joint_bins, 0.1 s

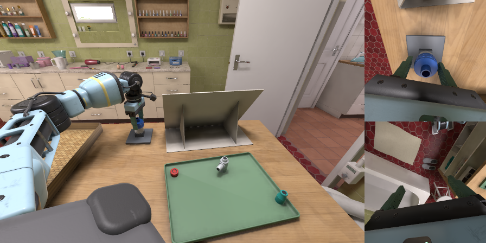R joints 25 122 25 126 127 -85 42, 355 -336 255, 0 0 -100, 0 100 0, 110. L joints 104 82 -70 73 -93 94 -62, 437 662 87, -1 0 -100, -78 -63 1, 64. Torso joints 374. Base. Head 48 32. Camera 186 67 477, 57 63 -53, 74 -67 0

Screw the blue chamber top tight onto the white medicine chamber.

128 128 128 128 128 128 128 255 128 128 128 127 128 128 128 148 128 128 128 128 128 128
